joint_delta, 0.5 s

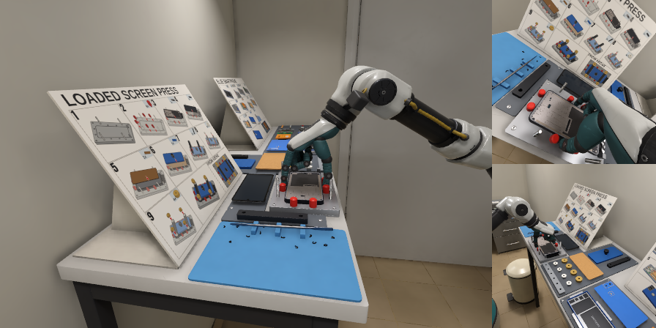R joints 30 28 98 24 -85 15, 563 -383 25, 0 8 -100, 98 -18 -1, 51, tips 15 4 125, 15 94 127, 6 45 62, -10 43 56, -22 42 51. Torso joints 273. Base. Camera 651 146 240, 7 -95 -31, -100 -6 -6

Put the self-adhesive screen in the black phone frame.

R654439348415500410493t500505500i500493499m500498512r500497510l501497509 B500500500
